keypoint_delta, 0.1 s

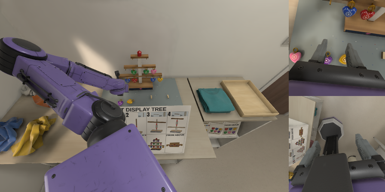R 378 318 -44, 0 100 0, 54 0 -84, 94. L -151 591 527, -5 79 61, 100 5 2, 49. Base. Head 57 52. Camera 709, 0 78 62, 100 0 0

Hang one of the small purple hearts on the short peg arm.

R500500500 L464498483491541423495526454 B500500500
